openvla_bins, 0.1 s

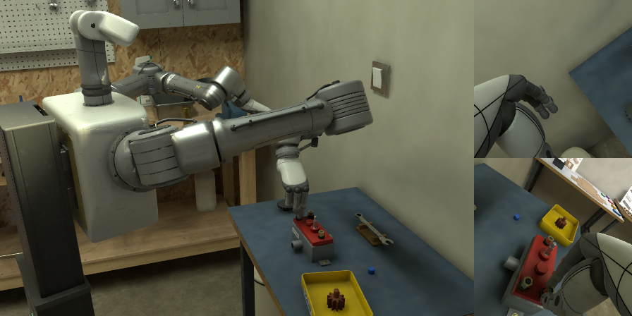R 167 147 1252, 4 93 37, 10 37 -93, 0, tips 17 38 134, 17 62 135, 7 48 72, -11 44 63. L 85 -55 1503, 4 93 37, -96 13 -24, 69, tips 12 -8 134, 25 -93 136, 7 -93 135, -11 -43 71. Base. Camera 692, -4 -93 -37

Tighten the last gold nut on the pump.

128 128 128 130 167 144 0 128 128 128 128 128 128 128 128 127 128 128 127 128 128 128 128 128 128 169 128 128 128 128 128 128 128 128 128 128 128 128 128 128 128
